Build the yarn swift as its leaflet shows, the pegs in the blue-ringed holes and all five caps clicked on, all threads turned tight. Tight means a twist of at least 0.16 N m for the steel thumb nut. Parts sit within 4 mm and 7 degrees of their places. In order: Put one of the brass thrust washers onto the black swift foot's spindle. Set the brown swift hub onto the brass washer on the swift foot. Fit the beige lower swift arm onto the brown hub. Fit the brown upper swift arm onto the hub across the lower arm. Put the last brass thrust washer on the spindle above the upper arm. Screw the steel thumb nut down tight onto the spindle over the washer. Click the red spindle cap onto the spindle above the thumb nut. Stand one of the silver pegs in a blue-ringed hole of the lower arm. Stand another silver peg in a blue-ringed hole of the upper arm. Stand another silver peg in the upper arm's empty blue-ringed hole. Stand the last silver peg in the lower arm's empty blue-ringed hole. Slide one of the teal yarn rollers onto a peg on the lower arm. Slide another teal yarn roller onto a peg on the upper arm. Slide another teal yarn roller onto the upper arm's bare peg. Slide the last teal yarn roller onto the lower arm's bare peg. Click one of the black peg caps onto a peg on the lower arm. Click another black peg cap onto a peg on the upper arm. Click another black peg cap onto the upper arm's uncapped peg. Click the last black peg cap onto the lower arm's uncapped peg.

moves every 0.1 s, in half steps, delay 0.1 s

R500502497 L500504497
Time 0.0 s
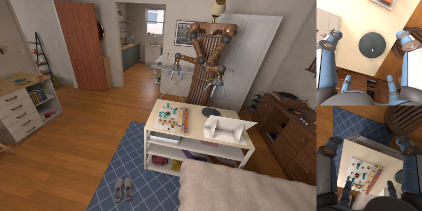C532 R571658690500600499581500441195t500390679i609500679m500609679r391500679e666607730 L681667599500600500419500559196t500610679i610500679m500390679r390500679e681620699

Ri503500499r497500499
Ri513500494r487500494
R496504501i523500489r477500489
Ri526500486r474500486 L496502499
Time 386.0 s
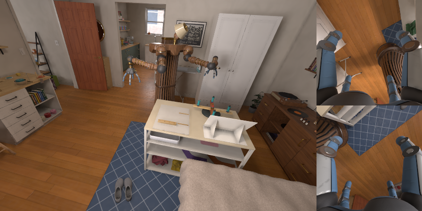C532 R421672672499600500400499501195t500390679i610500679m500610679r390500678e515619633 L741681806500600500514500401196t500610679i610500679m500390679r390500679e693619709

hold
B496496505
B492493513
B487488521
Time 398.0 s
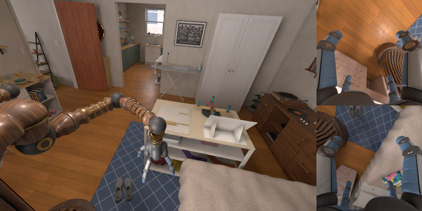C532 R508673365500600500588500452195t500390679i610500679m500610679r390500678e444619443 L162679396500600500534500594196t500610679i610500679m500390679r390500679e248618460

B485485515
B489489513
B492492509
B495495505
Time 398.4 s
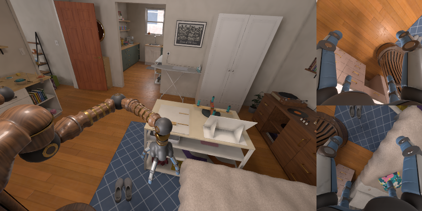C532 R511672367500600500590500456195t500390679i610500679m500610679r390500678e443619443 L164680383500600500530500596196t500610679i610500679m500390679r390500679e248619451

B498497502
hold
hold
hold
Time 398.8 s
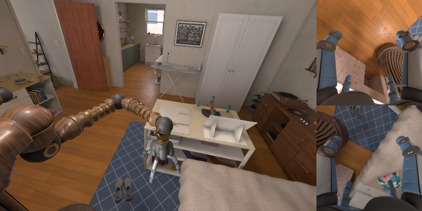C532 R513673366500600500590500456195t500390679i610500679m500610679r390500678e444619443 L166679381500600500529500596196t500610679i610500679m500390679r390500679e249619450

hold
hold
hold
hold
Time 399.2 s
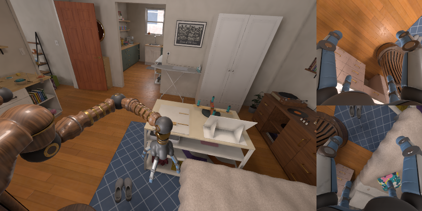C532 R512672367500600500590500457195t500390679i610500679m500610679r390500678e444619443 L165680381500600500529500596196t500610679i610500679m500390679r390500679e248619450

hold
hold
R494512508500498500500t500502500i498500500m500498500r503500501
R487524513500494500500t500508500i492500500m500492500r509500501
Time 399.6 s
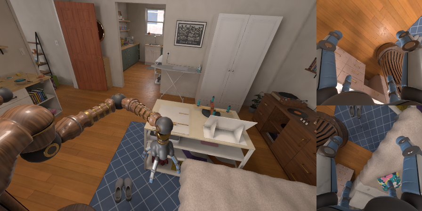C532 R512673367500600500590500457195t500391679i609500679m500610679r390500678e443619443 L166680381500600500529500596196t500610679i610500679m500390679r390500679e249619450

R480534517500490500500t500511500i489500500m500489500r513500500
R473542521500488500500t500510500i489500500m500489500r511500500
R466554525500484500500t500507499i489500499m500489499r510500499
R460564528499480501500t500505500i489500500m500489500r511500500
